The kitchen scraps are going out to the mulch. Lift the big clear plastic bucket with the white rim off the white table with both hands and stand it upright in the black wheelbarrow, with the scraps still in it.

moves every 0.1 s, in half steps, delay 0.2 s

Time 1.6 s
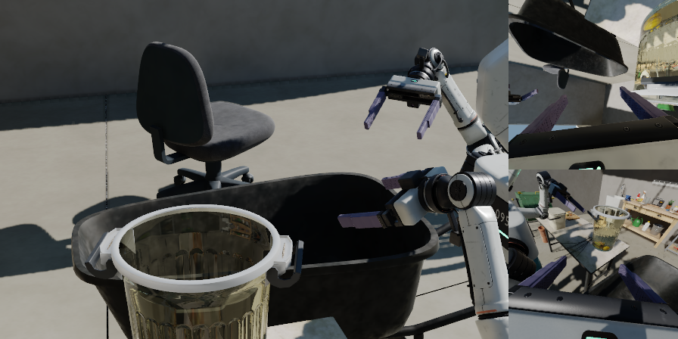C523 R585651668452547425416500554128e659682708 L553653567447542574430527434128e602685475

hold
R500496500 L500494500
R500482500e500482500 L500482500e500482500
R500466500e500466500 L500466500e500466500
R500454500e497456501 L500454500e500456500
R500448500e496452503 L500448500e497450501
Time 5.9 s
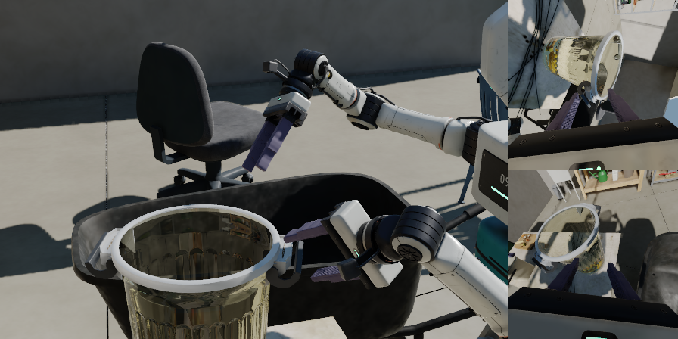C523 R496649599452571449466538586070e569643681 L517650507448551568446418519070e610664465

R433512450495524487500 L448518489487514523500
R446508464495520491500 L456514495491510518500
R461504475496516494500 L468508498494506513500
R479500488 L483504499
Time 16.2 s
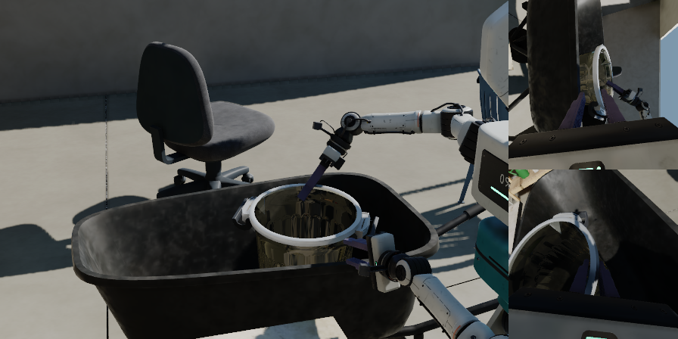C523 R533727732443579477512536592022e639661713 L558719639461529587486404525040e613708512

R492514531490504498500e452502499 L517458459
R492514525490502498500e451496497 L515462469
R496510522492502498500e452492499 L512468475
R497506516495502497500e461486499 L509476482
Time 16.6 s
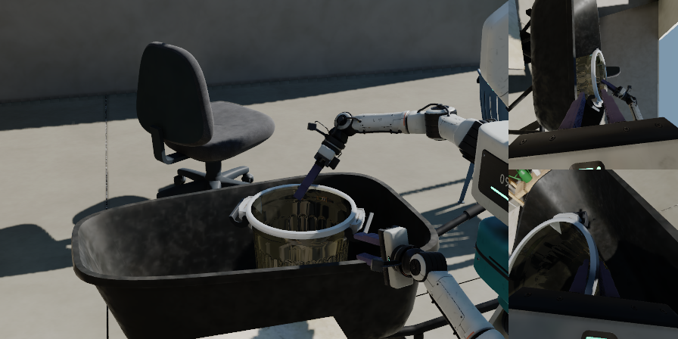C523 R531730739444578472513542590022e628662713 L563710629461529587486404525040e615707502

R498504513e472484498 L505484489
L503492495
R500502504499502497500
hold
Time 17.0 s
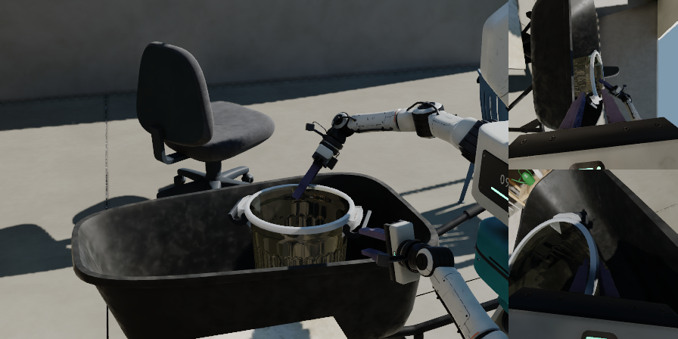C523 R530731743444577469513545588022e620660712 L564705625461529587486404525040e615706498

hold
R503504499499500497540
R503504499499500497540
R501504498499502497540
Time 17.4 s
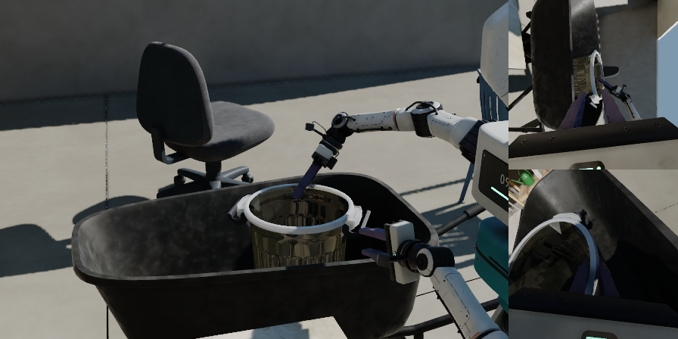C523 R530732743444577469513545588022e619659712 L564705625461529587486404525040e615706498

R501504498499502497540
R501500498499500497533
R500498500
hold
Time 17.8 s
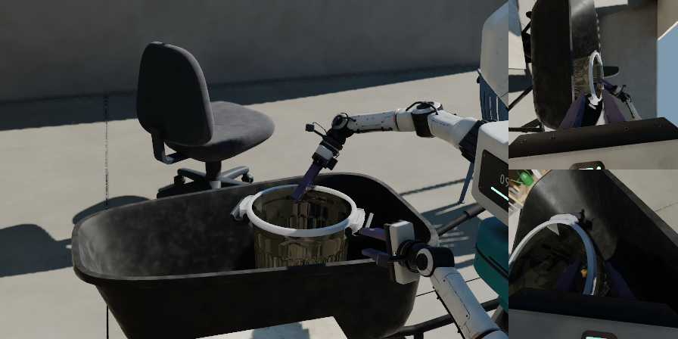C523 R530732743444577469514545588062e619659712 L564705625461529587486404525040e615706498

hold
R502498501
R511484505
R523466511
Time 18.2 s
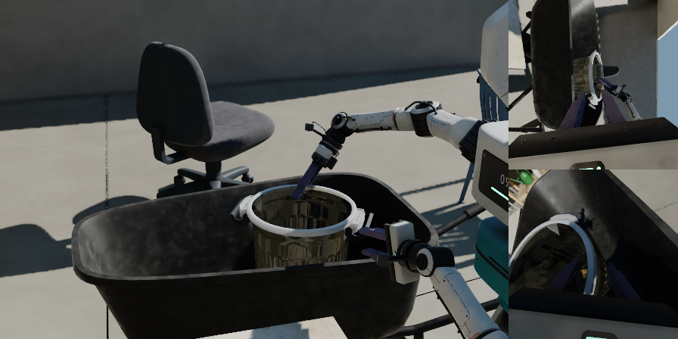C523 R530732743445577469514545588070e618659712 L564705625461529588486404525040e615706498

R535444519
R542426524
R540414523
R535410519
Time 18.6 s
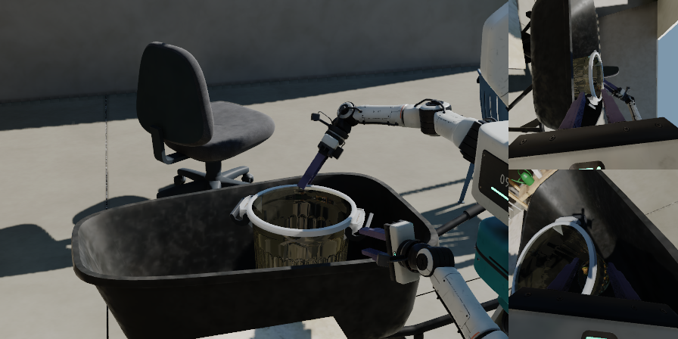C523 R536722746445577469514545588070e624659713 L564705625461528588486404525040e615706498

R530410516
R523414511e504490502
R514428507
R507446503
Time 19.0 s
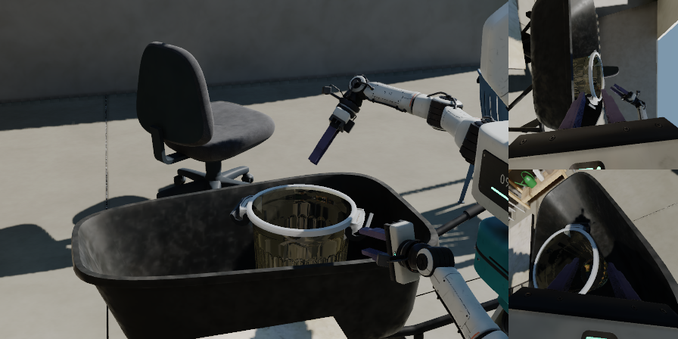C523 R544703751445578470515545588070e630655714 L564705625461528588486404525040e615706498

R502472501
hold
hold
hold
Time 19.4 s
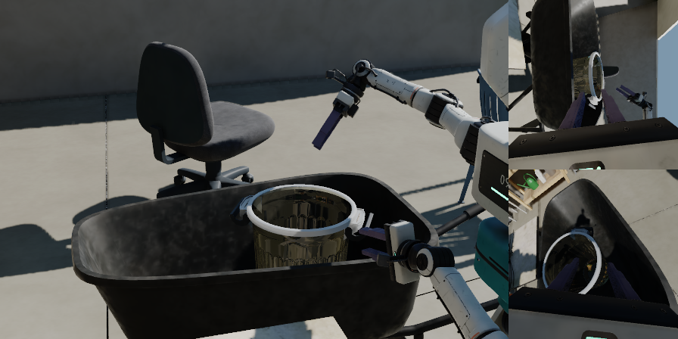C523 R545693751445577469514545588070e629654714 L564705625461528588486404525040e615706498

hold
R500500500
hold
hold
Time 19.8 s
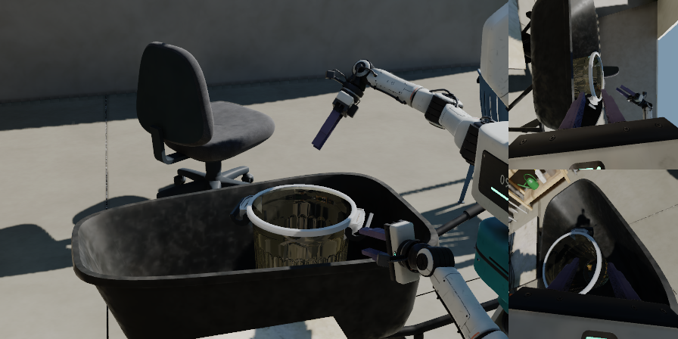C523 R545693751445577469514545588070e629654714 L564705625461528588486404525040e615706498

hold
hold
hold
hold
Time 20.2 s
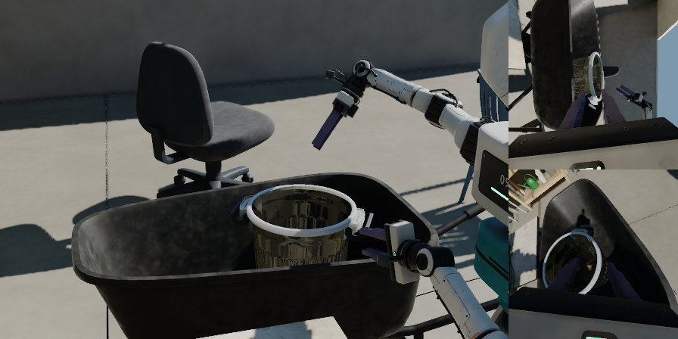C523 R545693751445577469514545588070e629654714 L564705625461528588486404525040e615706498

done
